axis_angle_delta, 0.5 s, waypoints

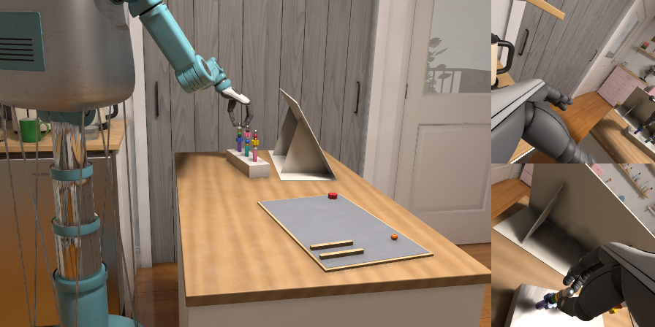R 446 -403 155, 0 0 -100, 22 -97 0, 18, tips 15 30 124, 23 63 125, 6 63 126. L 326 252 299, -8 -92 -37, -99 4 12, 96, tips 15 12 123, 21 -106 124, 4 -106 125. Base. Camera -1132 -957 463, 91 31 -27, 32 -95 2

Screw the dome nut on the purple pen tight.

right position: 0.0 0.2 0.0; rotation: -0.02 0.01 -1.00 3.9; gripper: 0.0; thumb: 0.1 1.9 -0.4; index: -0.1 -1.1 -0.2; middle: 0.0 -1.2 -0.3
left position: 0.0 0.0 0.0; thumb: 0.0 0.0 0.0
